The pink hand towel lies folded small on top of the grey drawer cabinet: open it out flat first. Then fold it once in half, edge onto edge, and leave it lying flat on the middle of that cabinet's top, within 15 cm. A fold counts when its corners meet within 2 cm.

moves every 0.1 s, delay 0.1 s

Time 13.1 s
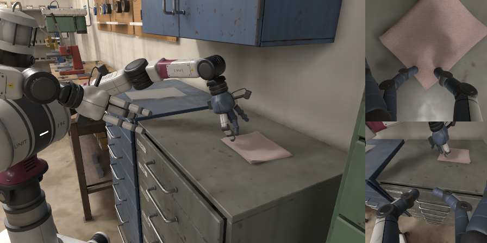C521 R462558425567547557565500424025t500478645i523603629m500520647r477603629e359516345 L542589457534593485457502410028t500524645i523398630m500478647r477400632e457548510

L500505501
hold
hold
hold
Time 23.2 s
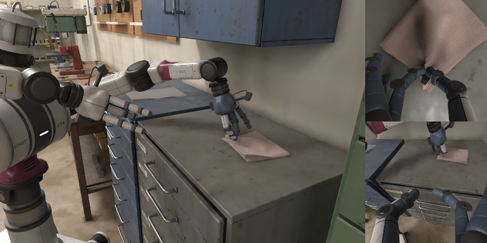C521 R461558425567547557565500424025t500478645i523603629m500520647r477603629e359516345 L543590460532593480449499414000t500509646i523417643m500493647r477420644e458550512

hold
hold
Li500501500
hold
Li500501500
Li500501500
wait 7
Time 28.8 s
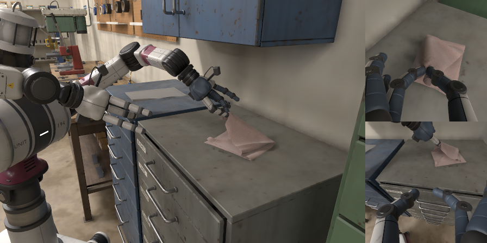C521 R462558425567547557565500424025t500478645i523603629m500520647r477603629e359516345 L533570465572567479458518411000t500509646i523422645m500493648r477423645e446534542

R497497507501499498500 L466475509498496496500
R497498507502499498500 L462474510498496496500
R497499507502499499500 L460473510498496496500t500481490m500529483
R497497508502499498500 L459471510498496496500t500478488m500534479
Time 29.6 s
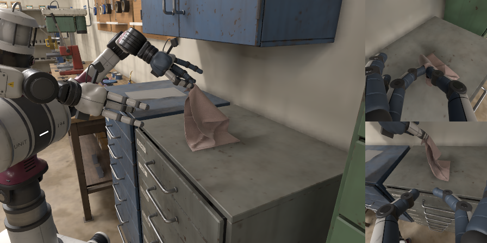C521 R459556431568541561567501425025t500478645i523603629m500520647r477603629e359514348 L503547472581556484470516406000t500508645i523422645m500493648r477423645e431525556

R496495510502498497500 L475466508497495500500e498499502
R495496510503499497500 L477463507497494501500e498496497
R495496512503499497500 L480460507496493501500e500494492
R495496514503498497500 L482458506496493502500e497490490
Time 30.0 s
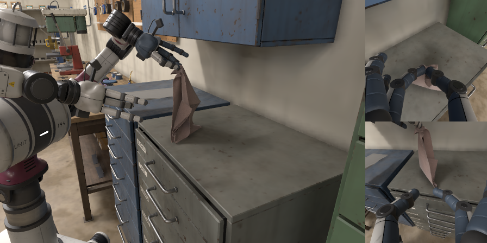C521 R457554436568536564568501427025t500478645i523603629m500520647r477603629e358512350 L492532476582556488478512403000t500508645i523422645m500493648r477423645e429525557

R494494516504498497500 L483457506495492502500
R493494517504498496500 L482456506495492501500t500469480m500545465
R492494519504498495500 L483456506495492501500t500474485i500503501m500539474r500503501
R492493520505498495500 L486457506495492501500t500480489i500504501m500531481r500505502
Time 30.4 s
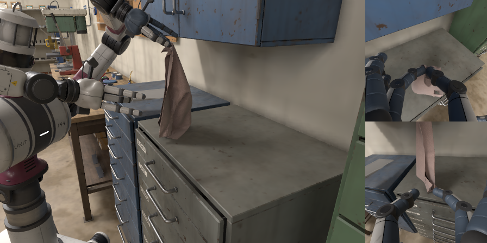C521 R454551444568527568570501429025t500478645i523603629m500520647r477603629e358508355 L484511479582557494490503401000t500508645i523423645m500493648r477423645e425517551

R493493520505498496500 L488460505495492501500t500483491i500503501m500527485r500503501
R493494518504498496500e503495510 L488464504496492501500i500500499r500499500
R493494517504498496500e504497508 L489468504497493501500t500480489i500498499m500532481
R494495516504498496500e504497507 L491473503497495500500t500476487i500497499m500536477r500497499
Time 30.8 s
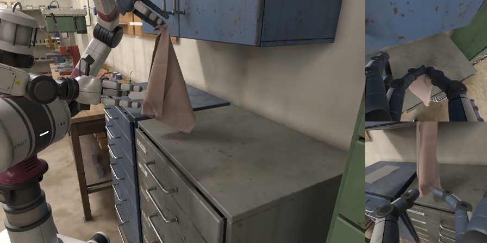C521 R451549451568520571572501431025t500478645i523603629m500520647r477603629e358506360 L479497481581559498500497400000t500509645i523426646m500493648r477425646e420511546

R496496513503499496500e504497507 L495482503498497500500t500474485m500539473
R497497509502499497500e503498505 L497490502499498500500t500471482m500543468
R498499505e502499502 L499495501t500468479m500546463
Lt500473484i500501501m500540472r500501500
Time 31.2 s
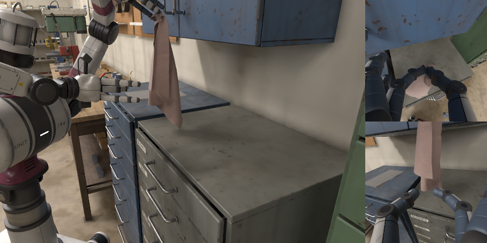C521 R450547456567514572573500432025t500478645i523603629m500520647r477603629e359504363 L477490482581559500504495400000t500508645i523423645m500493648r477423646e417507541

L500500500t500478489i500504502m500533480r500503501
R500500500 Lt500483491i500503501m500527485
Li500501500r500501500
Li500499499r500499499
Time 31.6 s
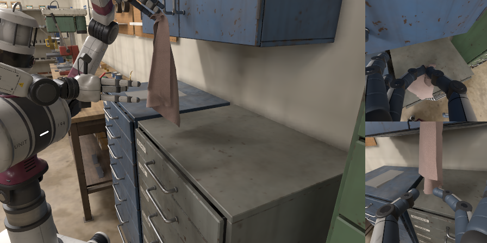C521 R449547456567514573573500432025t500478645i523603629m500520647r477603629e360504363 L477490482581559500504495400000t500509645i523426647m500493648r477425646e417507541

Li500498499r500498499
Li500498499r500497499
hold
hold
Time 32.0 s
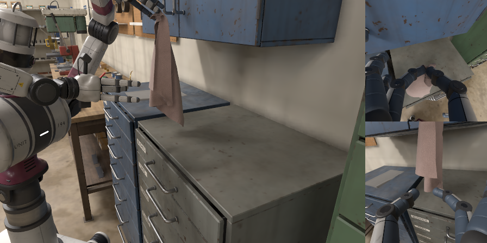C521 R449547456567514573573500432025t500478645i523603629m500520647r477603629e360504363 L477490482581559500504495400000t500509645i523424646m500493648r477423645e417507541

hold
Li500499500
hold
hold
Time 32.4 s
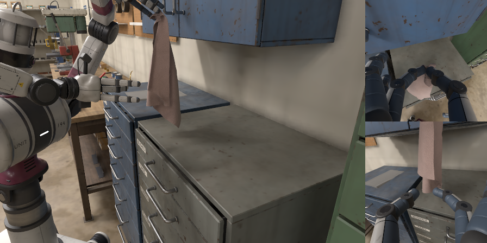C521 R449547456567514573573500432025t500478645i523603629m500520647r477603629e360504363 L477490482581559500504495400000t500509645i523422645m500493648r477422645e417507541

hold
hold
hold
hold
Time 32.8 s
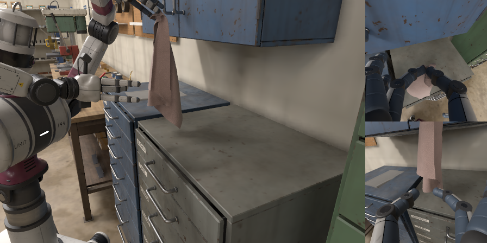C521 R449547456567514573573500432025t500478645i523603629m500520647r477603629e360504363 L477490482581559500504495400000t500509645i523422645m500493648r477422645e417507541

hold
hold
hold
hold
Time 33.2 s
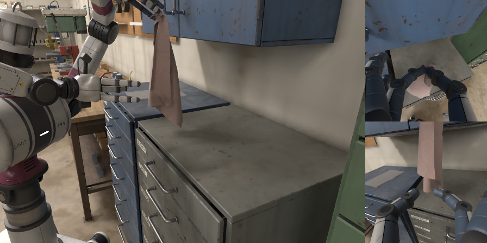C521 R449547456567514573573500432025t500478645i523603629m500520647r477603629e360504363 L477490482581559500504495400000t500509645i523422645m500493648r477422645e417507541

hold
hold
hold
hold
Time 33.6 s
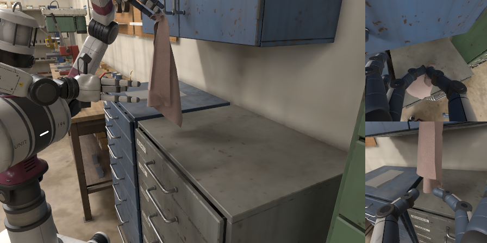C521 R449547456567514573573500432025t500478645i523603629m500520647r477603629e360504363 L477490482581559500504495400000t500509645i523422645m500493648r477422645e417507541

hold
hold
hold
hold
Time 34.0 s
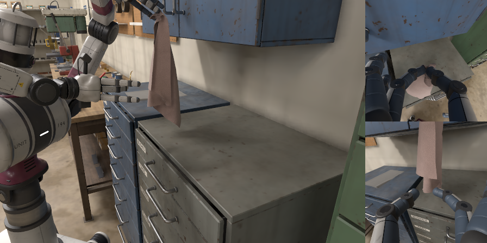C521 R449547456567514573573500432025t500478645i523603629m500520647r477603629e360504363 L477490482581559500504495400000t500509645i523422645m500493648r477422645e417507541

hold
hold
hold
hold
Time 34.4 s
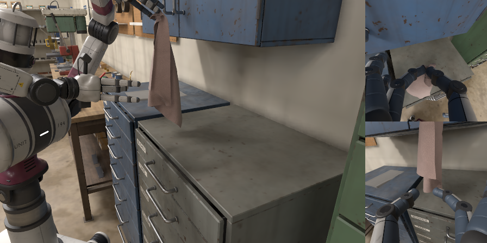C521 R449547456567514573573500432025t500478645i523603629m500520647r477603629e360504363 L477490482581559500504495400000t500509645i523422645m500493648r477422645e417507541

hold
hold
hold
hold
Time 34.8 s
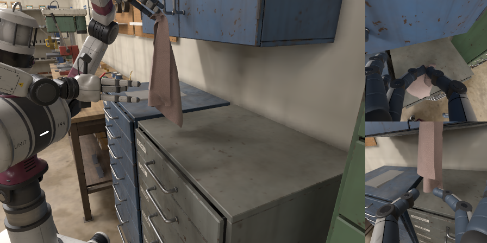C521 R449547456567514573573500432025t500478645i523603629m500520647r477603629e360504363 L477490482581559500504495400000t500509645i523422645m500493648r477422645e417507541

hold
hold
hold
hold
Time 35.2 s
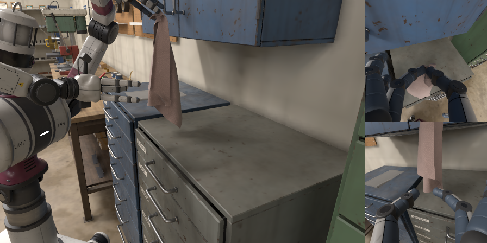C521 R449547456567514573573500432025t500478645i523603629m500520647r477603629e360504363 L477490482581559500504495400000t500509645i523422645m500493648r477422645e417507541

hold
R506500503499494501500
R513501506498489502500
R519502504498486502500
R519502504499485501500
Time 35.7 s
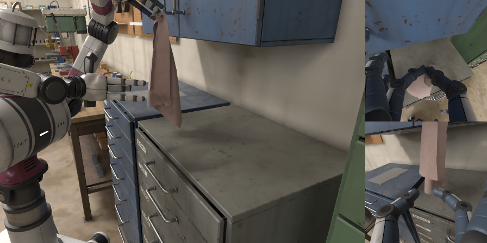C521 R452547458559517579580500440025t500478645i523603629m500520647r477603629e367510357 L477490482581559500504495400000t500509645i523422645m500493648r477422645e417507541

R520501502500485500500
R521501501501486500500e555586475
R522502501502485500500e548577493
R521502505503483499500e544569507
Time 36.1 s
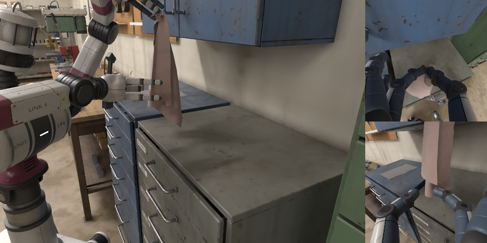C521 R462548460539518591592501461025t500478645i523603629m500520647r477603629e395548342 L477490482581559500504495400000t500509645i523422645m500493648r477422645e417507541

R520502506504484498500e539562515
R517502504505487498500
R513502503505490499500
R507500502503494499500
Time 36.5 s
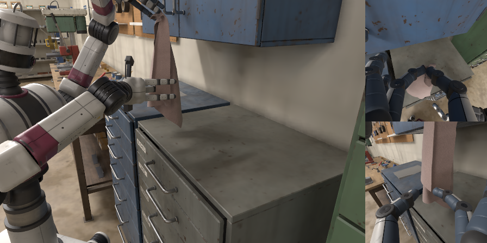C521 R468549462520512597598500480025t500478645i523603629m500520647r477603629e408569348 L477490482581559500504495400000t500509645i523422645m500493648r477422645e417507541

hold
R500500500 L500500500
hold
hold
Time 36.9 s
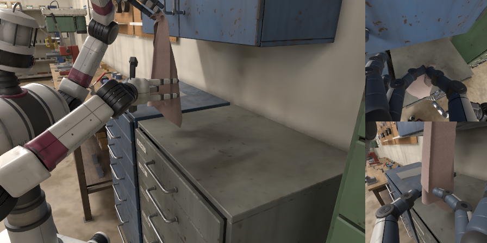C521 R469549462518511598598500482025t500478645i523603629m500520647r477603629e409570349 L477490482581559500504495400000t500509645i523422645m500493648r477422645e417507541

hold
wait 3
R501500506
R502500512
R503500516
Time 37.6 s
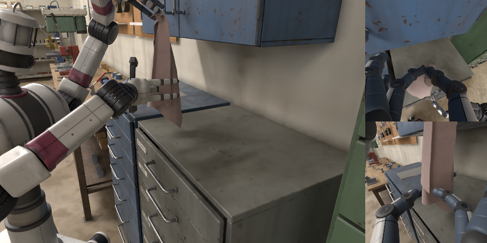C521 R469549463518511598598500481025t500478645i523603629m500520647r477603629e410570351 L477490482581559500504495400000t500509645i523422645m500493648r477422645e417507541

R503500517
R504500517
R503500515
R502500510
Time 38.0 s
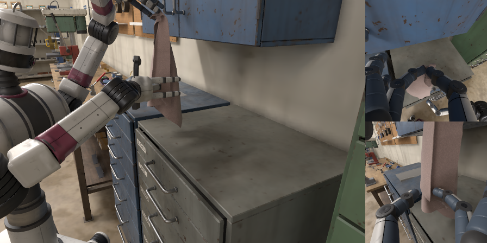C521 R471549470518511598598500482025t500478645i523603629m500520647r477603629e413568356 L477490482581559500504495400000t500509645i523422645m500493648r477422645e417507541

R501500506
hold
hold
hold
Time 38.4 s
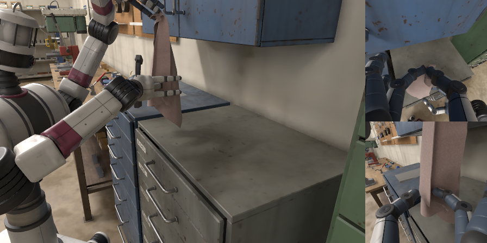C521 R471549473518511598598500482025t500478645i523603629m500520647r477603629e413568357 L477490482581559500504495400000t500509645i523422645m500493648r477422645e417507541

hold
hold
hold
hold
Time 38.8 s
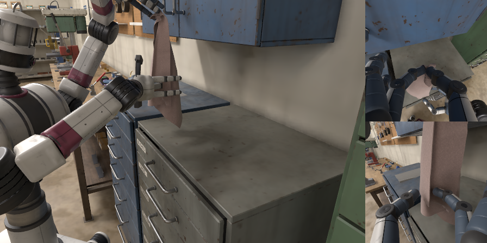C521 R471549473518511598598500481025t500478645i523603629m500520647r477603629e413568357 L477490482581559500504495400000t500509645i523422645m500493648r477422645e417507541

hold
Rt500505500m500495500
hold
Rt500505500m500495500
Rt500505500m500495500
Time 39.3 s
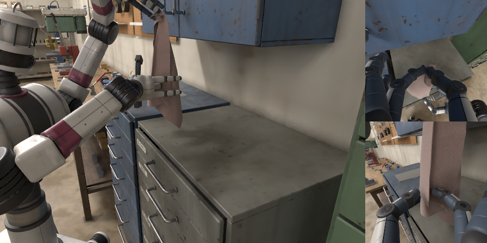C521 R471549473518511598598500481019t500480645i523603629m500517647r477603629e413568357 L477490482581559500504495400000t500509645i523422645m500493648r477422645e417507541

Rt500505500m500495500
Rt500505500m500495500
Rt500505500m500495500
Rt500505500m500495500
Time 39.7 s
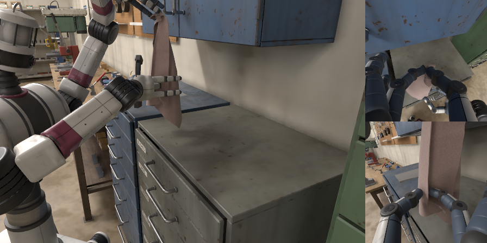C521 R471549473518511598598500481009t500486645i523603629m500512647r477603629e413568357 L477490482581559500504495400000t500509645i523422645m500493648r477422645e417507541

Rt500505500m500495500
Rt500505500m500495500
Rt500505500m500495500
Rt500506500m500494500
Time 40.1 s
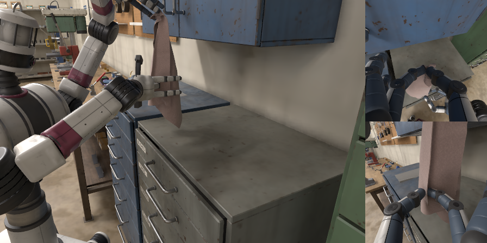C521 R471549473518511598598500481000t500490645i523603629m500508647r477603629e413568357 L477490482581559500504495400000t500509645i523422645m500493648r477422645e417507541

Rt500507499m500493499
Rt500508496i500499501m500488494r500499501
Rt500521488i500495504m500469481r500495504
Rt500532479i500494505m500455465r500494505
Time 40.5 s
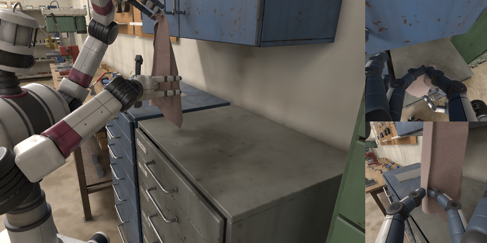C521 R471549473518511598598500482000t500491647i523603629m500507649r477603629e413568357 L477490482581559500504495400000t500509645i523422645m500493648r477422645e417507541

Rt500535477i500494505m500452460r500494505
Ri500494505r500494505
Ri500494505r500494505
Ri500493505r500493505
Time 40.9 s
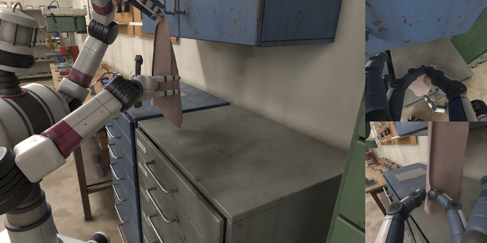C521 R471549473518511598598500482000t500493645i523595635m500506648r477595635e413568357 L477490482581559500504495400000t500509645i523422645m500493648r477422645e417507541

Ri500493504r500493504
Ri500494504r500494504
Ri500494504r500494504
Ri500493504r500493504
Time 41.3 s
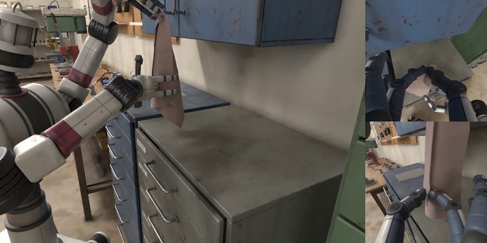C521 R471549473518511598598500482000t500493645i523588640m500506648r477588640e413568357 L477490482581559500504495400000t500509645i523422645m500493648r477422645e417507541

Ri500496502r500496502
hold
Ri500498501r500498501
hold
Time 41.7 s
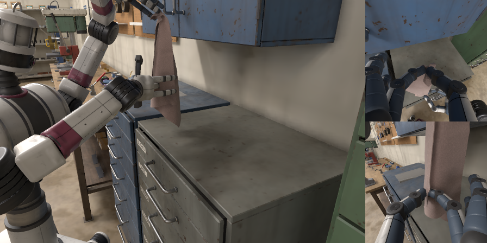C521 R471549473518511598598500482000t500493645i523583643m500506648r477583643e413568357 L477490482581559500504495400000t500509645i523422645m500493648r477422645e417507541

Ri500497501r500497501
hold
hold
Ri500498501r500498501
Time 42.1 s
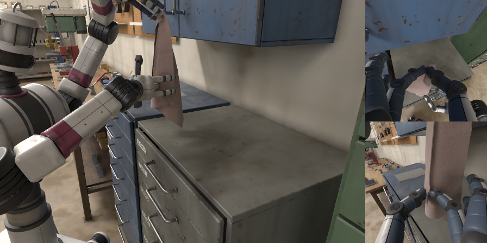C521 R471549473518511598598500482000t500493645i523580644m500506648r477580644e413568357 L477490482581559500504495400000t500509645i523422645m500493648r477422645e417507541

hold
hold
hold
hold
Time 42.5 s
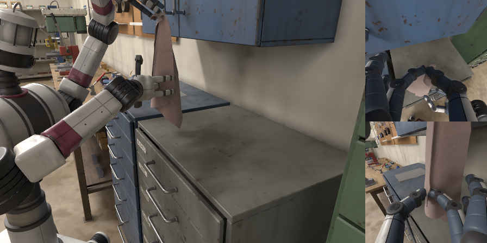C521 R471549473518511598598500482000t500493645i523578645m500506648r477578645e413568357 L477490482581559500504495400000t500509645i523422645m500493648r477422645e417507541

hold
hold
hold
hold
hold
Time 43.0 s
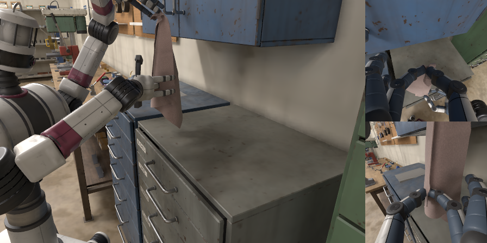C521 R471549473518511598598500482000t500493645i523578645m500506648r477578645e413568357 L477490482581559500504495400000t500509645i523422645m500493648r477422645e417507541

hold
hold
hold
hold
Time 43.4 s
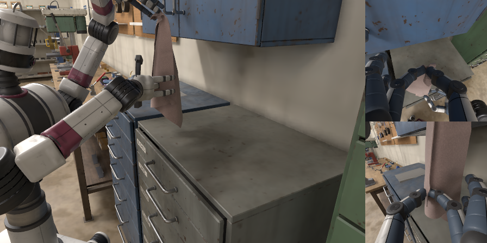C521 R471549473518511598598500482000t500493645i523578645m500506648r477578645e413568357 L477490482581559500504495400000t500509645i523422645m500493648r477422645e417507541

hold
hold
R497494498496502501500 L498502505492494500500
R494488497491504502500 L496504511484488500500
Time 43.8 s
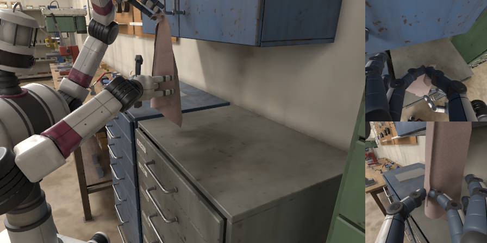C521 R471548472519513597598500481000t500493645i523578645m500506648r477578645e413565356 L477491482581559500507491401000t500509645i523422645m500493648r477422645e417508542

R492482496488506502500 L493504516479485499500
R491481496487506503500e484454501 L492505517477483499500t500479489m500532481
R491480495486507503500 L492506517475481500500t500476487m500536477
R491480494485508503500 L492506518473480500500t500474485m500539473
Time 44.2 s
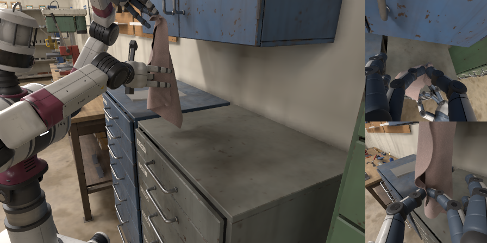C521 R467541470527531591596500472000t500493645i523578645m500506648r477578645e406546356 L474493489581558501530459414000t500508645i523422645m500493648r477422645e416510549

R489478494485509503500 L492506520472480500500t500471482m500543468
R489478496485510502500 L492507521471479500500t500468479m500546463
R490479497485511502500 L493507521471479500500t500467478m500547461
R490479497485511502500 L494507520471479500500e500511517
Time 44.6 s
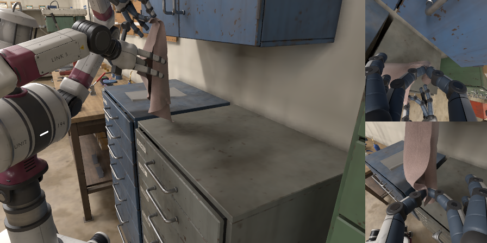C521 R463532468537550578591496459000t500493645i523578645m500506648r477578645e395526362 L471495498582558501550430450000t500508645i523422645m500493648r477422645e414513557

R490479499486511501500 L495507521471479500500e502512516
R490481501486511500500 L497507520471479499500e502512516
R490482504486511500500 L498507521472479499500e501512516
R490483507486512499500 L499508522472480500500e500513516
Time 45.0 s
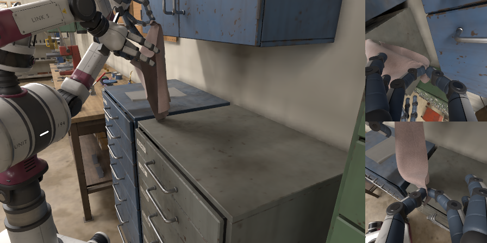C521 R459524468548565559584487447000t500493645i523578645m500506648r477578645e385511373 L469498507582557502557418500000t500508645i523422645m500493648r477422645e414518564

R490484510486512498500 L501509524470479500500e500515517
R489483513486513498500e482480542 L502509526469478499500e500517518
R489483515486514498500e488485543 L502509528468477499500e503519517
R489484516487514497500e493491544 L502509529468477499500e506521516
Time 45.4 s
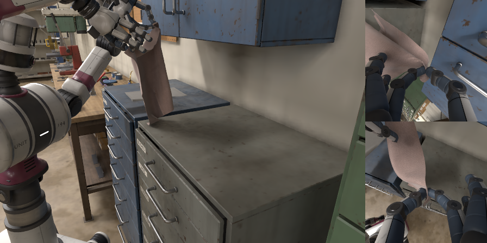C521 R455518471558572538574475437000t500493645i523578645m500506648r477578645e379504385 L469502516582557502549426546000t500508645i523422645m500493648r477422645e414523570

R490485516487513496500e494494544 L503509528469478499500e504521515
R490486516488512495500e495497544 L504509526470479499500
R490487516489511495500e495499542 L503508524473481499500
R491489514490511495500e496502539 L502507522476483499500
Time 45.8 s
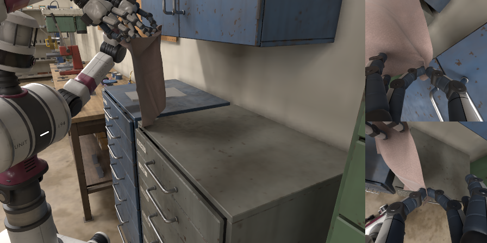C521 R451511478568573511558457430000t500493645i523578645m500506648r477578645e376501408 L471506529583556503524459588000t500508645i523422645m500493648r477422645e416534578

R493491512492509496500e497503533 L502506518480486499500t500470481m500545465e504515508
R496493509494507496500e498504526 L503505514484489500500t500475485i500503501m500539473r500503501
R498496505496504498500e500504516 L503504508490493500500t500480489i500505502m500532481r500505502
R499498501e502502506 L500501503t500483492i500503501m500527485r500503501
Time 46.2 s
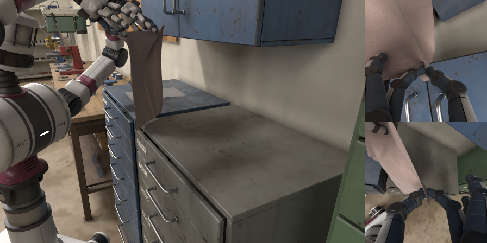C521 R449508482572570498548448429000t500493645i523578645m500506648r477578645e375502418 L472508535583556503509481598000t500508645i523424646m500493648r477423645e416538580

Re502501500 L499500500499499500500i500500499r500500501
Li500498499r500498499
Li500497499r500498499
R500500500
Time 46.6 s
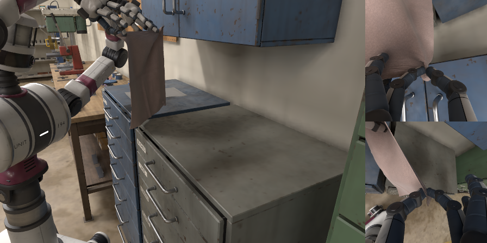C521 R449508482571570497548448429000t500493645i523578645m500506648r477578645e376503420 L471508535583556503508483598000t500508645i523425646m500493648r477424646e416539581

R499500500500500499500 Lr500498499
hold
hold
hold
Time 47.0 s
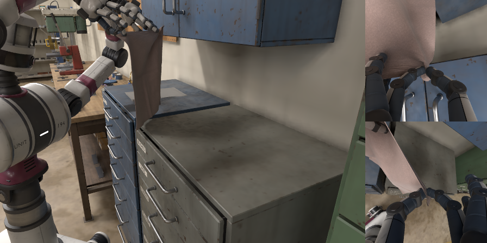C521 R448508482572569497547447429000t500493645i523578645m500506648r477578645e376503419 L471508535583556503508483598000t500508645i523423645m500493648r477423645e416539581

hold
hold
hold
hold
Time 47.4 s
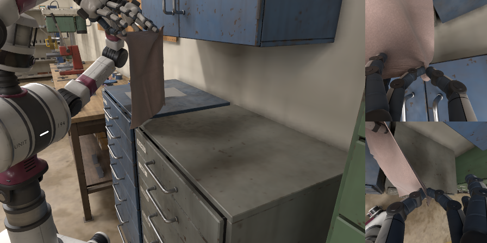C521 R448508482572569497547447429000t500493645i523578645m500506648r477578645e376503419 L471508535583556503508483598000t500508645i523423645m500493648r477423645e416539581

hold
hold
hold
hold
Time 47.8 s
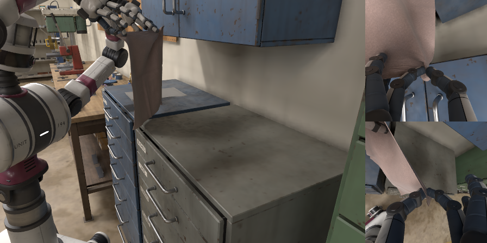C521 R448508482572569497547447429000t500493645i523578645m500506648r477578645e376503419 L471508535583556503508483598000t500508645i523423645m500493648r477423645e416539581

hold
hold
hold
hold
